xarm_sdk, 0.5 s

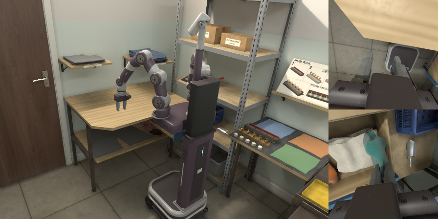R 273 -376 846, -4 -33 -94, 1 -94 33, 9. L 371 329 950, 5 0 -100, 0 -100 0, 45. Base. Camera -1088 1119 1744, 69 -58 -43, -62 -78 6
right.set_servo_cartesian([272.6, -376.2, 846.3, 160.6, 2.1, -0.3])
right.set_gripper_position(84)
left.set_servo_cartesian([370.9, 329.5, 950.3, 180.0, -3.1, 0.2])
left.set_gripper_position(405)
base.move(0.0, 0.0, 0.0)

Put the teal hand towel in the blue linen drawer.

right.set_servo_cartesian([272.3, -345.0, 813.2, 158.7, 2.1, -0.4])
right.set_gripper_position(47)
left.set_servo_cartesian([370.8, 329.5, 950.4, 179.9, -3.1, 0.2])
base.move(-0.1, 0.1, 0.0)
